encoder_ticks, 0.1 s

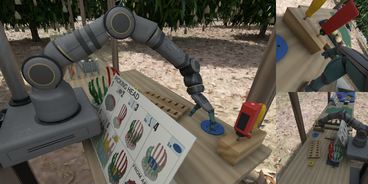R joints 14 54 -2 74 -42 54 98, 536 -231 101, -9 3 -100, 2 -100 -3, 81, tips 13 -11 103, 20 89 104, 5 90 105. Torso joints 590. Base. Camera 86 -522 479, 44 77 -46, 87 -50 0
2208,2665,2025,2887,1567,2666,3165,81,13,-11,103,20,89,104,5,90,105,590,0,0,2048

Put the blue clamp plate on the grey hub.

2207,2680,2028,2863,1568,2673,3157,78,13,-1,104,20,84,105,5,85,105,590,0,0,2048
